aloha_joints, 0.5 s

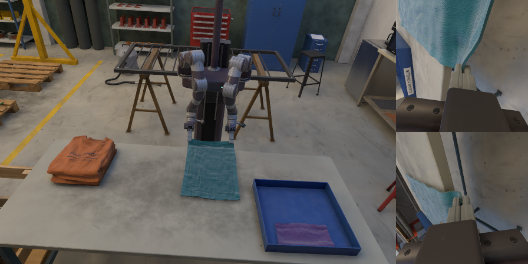R joints -25 67 73 72 19 -80 104, 331 -143 829, 77 0 -64, -64 1 -76, 4. L joints -22 75 58 85 16 -87 -77, 330 148 830, 77 -1 -64, -64 1 -77, 3. Torso joints 880. Base. Camera 1794 -79 1952, -81 0 -58, -4 100 5
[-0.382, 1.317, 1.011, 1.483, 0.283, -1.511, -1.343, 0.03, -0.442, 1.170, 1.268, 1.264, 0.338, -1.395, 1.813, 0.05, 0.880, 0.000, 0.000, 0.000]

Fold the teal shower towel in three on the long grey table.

[-0.385, 1.318, 1.014, 1.483, 0.285, -1.515, -1.340, 0.00, -0.446, 1.170, 1.271, 1.265, 0.340, -1.398, 1.815, 0.00, 0.880, 0.001, 0.000, 0.000]
